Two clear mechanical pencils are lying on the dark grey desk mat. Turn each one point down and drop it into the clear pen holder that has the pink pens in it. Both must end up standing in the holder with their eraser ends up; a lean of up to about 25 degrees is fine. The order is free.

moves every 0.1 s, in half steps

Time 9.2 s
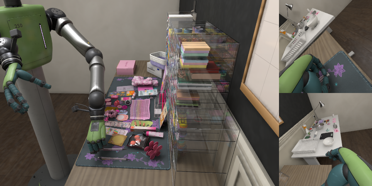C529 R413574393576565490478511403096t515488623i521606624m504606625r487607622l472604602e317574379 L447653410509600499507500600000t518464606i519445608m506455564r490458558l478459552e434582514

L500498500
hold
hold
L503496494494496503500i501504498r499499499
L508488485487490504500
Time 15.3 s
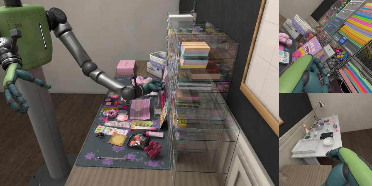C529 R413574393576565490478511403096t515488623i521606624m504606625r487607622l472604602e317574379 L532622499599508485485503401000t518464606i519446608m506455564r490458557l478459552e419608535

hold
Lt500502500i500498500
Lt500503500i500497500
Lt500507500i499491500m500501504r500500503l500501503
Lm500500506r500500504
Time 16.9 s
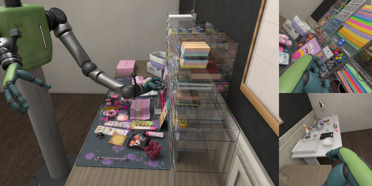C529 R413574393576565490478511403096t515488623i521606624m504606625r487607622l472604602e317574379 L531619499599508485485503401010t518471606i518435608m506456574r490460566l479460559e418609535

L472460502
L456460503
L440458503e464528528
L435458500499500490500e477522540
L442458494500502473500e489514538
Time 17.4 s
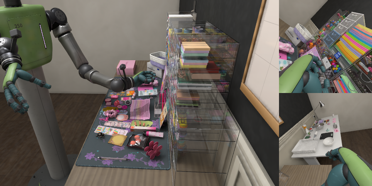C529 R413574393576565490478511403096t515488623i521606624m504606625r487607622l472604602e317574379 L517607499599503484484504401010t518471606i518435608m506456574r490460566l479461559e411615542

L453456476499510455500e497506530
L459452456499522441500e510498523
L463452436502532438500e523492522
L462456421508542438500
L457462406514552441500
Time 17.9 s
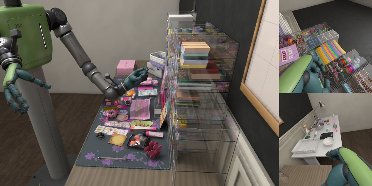C529 R413574393576565490478511403096t515488623i521606624m504606625r487607622l472604602e317574379 L505593483579455459464520409010t518471606i518435608m506456574r490460567l479461559e414614548

L452472395520558448500
L448482385530560459500e548470510
L445492379538560467500e544470506
L441504378545556475500
L438516377550550481500
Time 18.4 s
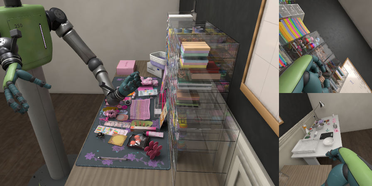C529 R413574393576565490478511403096t515488623i521606624m504606625r487607622l472604602e317574379 L488591449529457414436558450010t518471606i518435608m506456574r490460567l479461559e425608549

L437528379559544484500
L436538382566536485500
L438548389571528486500e531470496
L437558394573520484500e527472488
L441566404576516482500e519478479
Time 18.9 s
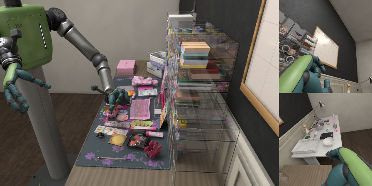C529 R413574393576565490478511403096t515488623i521606624m504606625r487607622l472604602e317574379 L469606419500515401439579512010t518471606i518435608m506456574r490460567l479461559e433600547

L445572414577514477500e505490470
L450576429577514475500
L456578440575514472500
L461580452573516470500
L465580465569518471500
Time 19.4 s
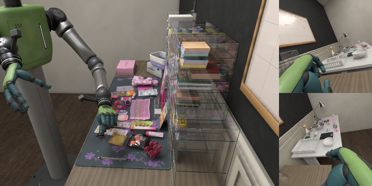C529 R413574393576565490478511403096t515488623i521606624m504606625r487607622l472604602e317574379 L457629403499574433465562570010t518471606i518435608m506456574r490460567l479461559e429601535

L473574476565520473500
L479570484560520474500
L483560491552520476500e519448444
L486554497545520480500e526436446
L494544500539518483500e520438448
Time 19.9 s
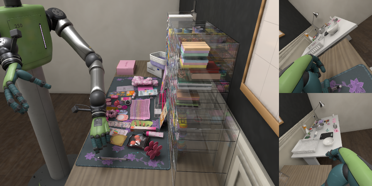C529 R413574393576565490478511403096t515488623i521606624m504606625r487607622l472604602e317574379 L452647402510596475491525596010t518471606i518435608m506456574r490460567l479461559e431590519

L496536501534516487500e505448449
L497530503529514490500e495464456
L498524504523512492500e489478464
L498516504514508495500
hold
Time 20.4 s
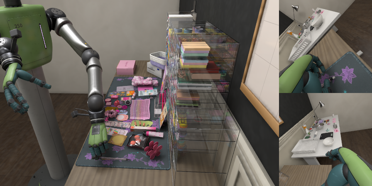C529 R413574393576565490478511403096t515488623i521606624m504606625r487607622l472604602e317574379 L451654403516599494503505600010t518471606i518435608m506456574r490460567l479461559e430582509

hold
hold
hold
L501516501500502500500
L501530501
L501532501
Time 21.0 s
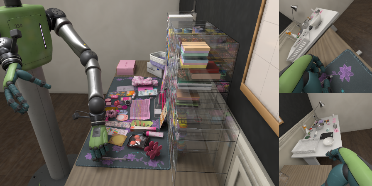C529 R413574393576565490478511403096t515488623i521606624m504606625r487607622l472604602e317574379 L451658403516599494504505600010t518471606i518435608m506456574r490460567l479461559e428583508

L501526501
L500518500
L500514500
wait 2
Lt500501501
Li499500500
Lt500498501i500502500
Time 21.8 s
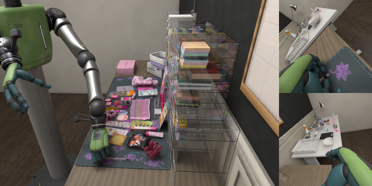C529 R413574393576565490478511403096t515488623i521606624m504606625r487607622l472604602e317574379 L451661403516599494504505600010t518470605i518435607m506456574r490460567l479461559e425584505

Lt500496501i500505500
hold
Li501505501
Lt500498501i500505501
hold
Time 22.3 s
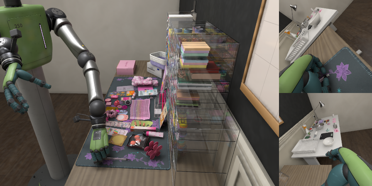C529 R413574393576565490478511403096t515488623i521606624m504606625r487607622l472604602e317574379 L451661403516599494504506600003t517467606i518441608m506456574r490460567l479461559e425584505

Lt500498500i500505500
L500508503t500497500i500505500
Lt500497500i500505500
Lt500501500i500501500
Lt501499499i501502499m500500499r500499498l500500499
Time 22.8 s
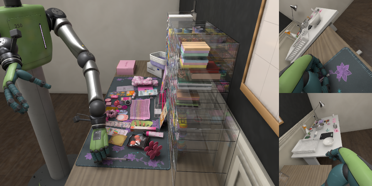C529 R413574393576565490478511403096t515488623i521606624m504606625r487607622l472604602e317574379 L451661403516599494504506600000t517465606i519446608m506456574r490460567l479461559e424584505

Lt501498498i501503498m500500497r500500497l500500497
Lt501497499r500500497l501500497
Lm500500497r500500497
Lt500497499m500500497r500500497l501499498
hold
Lm500500497r500500497l500500498
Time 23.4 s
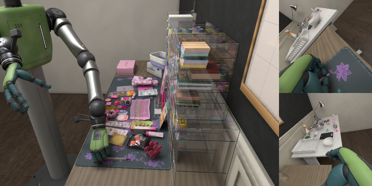C529 R413574393576565490478511403096t515488623i521606624m504606625r487607622l472604602e317574379 L451661403516599494504506600000t518464605i519446607m507456569r490460561l479460555e424584505

Lm500500497l500500498
L500498503
L500490503m500499497r500499498l500499499
L500480500
L500474500t500498499i500503499m500500499r500498499
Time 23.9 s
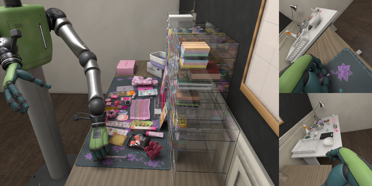C529 R413574393576565490478511403096t515488623i521606624m504606625r487607622l472604602e317574379 L451659404516599494504505600000t518464606i519446607m507455564r490459558l479459553e426584507

L500468500t500499500m500501502r500499500
L500466500i500502499m500501503r500499501l500500501
L500478500r500500502
Ll500501501
hold
hold
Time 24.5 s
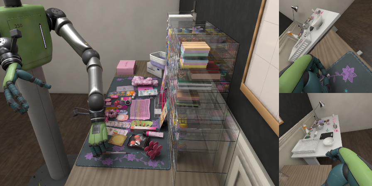C529 R413574393576565490478511403096t515488623i521606624m504606625r487607622l472604602e317574379 L451653404516599494504505600000t517465606i519446608m507456567r490459560l478460554e430582509

L501486499493496504500
L504472496483488508500e527494526
L510458496473482512500e538492541
L511448498465480516500e533506554
L510434502455478520500
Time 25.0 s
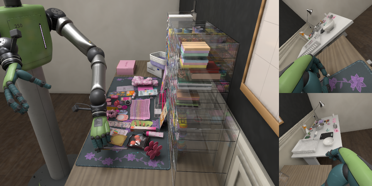C529 R413574393576565490478511403096t515488623i521606624m504606625r487607622l472604602e317574379 L453644402509597478491523597000t517465606i519446608m507456567r490459560l478460554e436582518

L513422505448476524500
L517412512442476529500t500497499i500503499m500500501
L519406518438478530500
L522406529438482530500t501496498m500500499r499500499l501499500
L524406538435484530500i501504498r499499498l501499499
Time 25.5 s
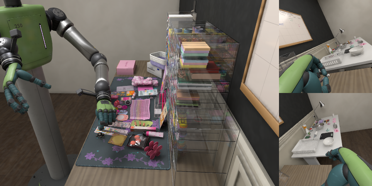C529 R413574393576564490478511403096t515488623i521606624m504606625r487607622l472604602e317574379 L457619404496573432462562569000t517465606i519446608m507456567r490459560l478460554e434597537

L526406549434486529500m500499498
L528410556432486527500m500499498r500499498l500500499
L531416569431486526500l500500499
L535422579433482524500
L541428591434478523500
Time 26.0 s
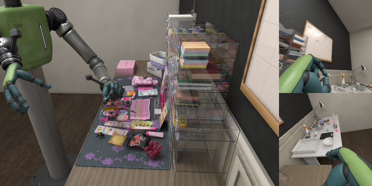C529 R413574393576565490478511403096t515488623i521606624m504606625r487607622l472604602e317574379 L466593420497520402438576517000t518464606i519447608m507455565r490458558l478459552e425607550

L544440598434472520500e448538524
L554454608438466519500
L561466615444460522500
L564480618451454524500
L566494616458450525500
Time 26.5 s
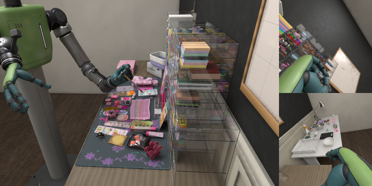C529 R413574393576565490478511403096t515488623i521606624m504606625r487607622l472604602e317574379 L481579450530470409429557458000t518464606i519447608m507455565r490458558l478459552e409618553

L572508616464448528500e436522469
L574518615469448531500e471510483
L577528612475448534500e504498502
L580538606482452539500e529490514
L580544601484454542500e542484519
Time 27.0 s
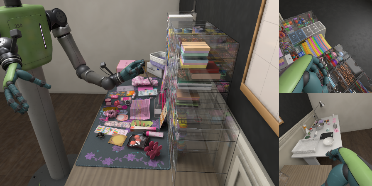C529 R413574393576565490478511403096t515488623i521606624m504606625r487607622l472604602e317574379 L503583482574465443447523418000t518464606i519447608m507455565r490458558l478459552e404620552

L574544592490458542500e552480520
L565544579494464541500e554476520
L556538566494472535500e542478513
L542530548496480528500e523488498
L531522534496486523500e510494490
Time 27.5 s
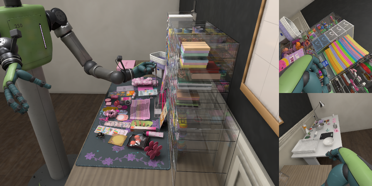C529 R413574393576565490478511403096t515488623i521606624m504606625r487607622l472604602e317574379 L520594503595489470470503405000t518464606i519447608m507455565r490458558l478459552e415614556

L516514518498492513500t500497500
Lt499498500i500503498m500500501r500500501l500500501
Lm500501502r500501502
Lt500498499l501501502
Lm500500502
